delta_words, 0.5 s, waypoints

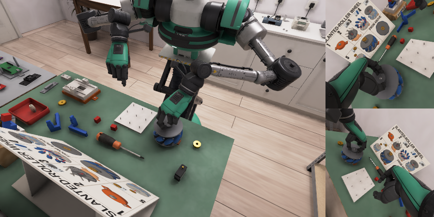R -129 421 590, 0 100 -1, 0 -1 -100, 16, tips 15 25 125, 15 68 126, 6 44 74, -10 41 66, -21 39 59. L 42 499 447, 0 100 0, 78 0 63, 26, tips 15 -26 124, 24 -66 125, 7 -68 125, -11 -43 56, -22 -42 51. Base. Camera 1408, 3 69 72, 100 -4 0

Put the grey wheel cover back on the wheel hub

R right 0 close 1t500500500i500500500m500500500r500500499l500500499 L down 11 close 15t503481495i499509498m500511496r500500500l501501500
